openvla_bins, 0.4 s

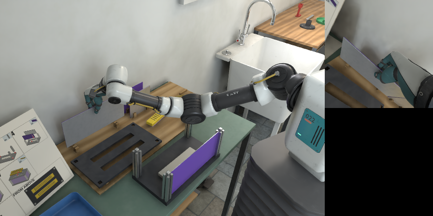R -273 8 1151, -9 78 62, -83 -40 38, 0, tips 15 39 124, 20 54 125, 4 52 124, -13 49 122, -28 50 109. Base. Camera 1742, 4 -80 -60

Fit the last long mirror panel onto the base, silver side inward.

151 113 61 128 124 125 1 128 128 128 128 128 128 128 128 128 128 128 128 128 128 128 128 128 128
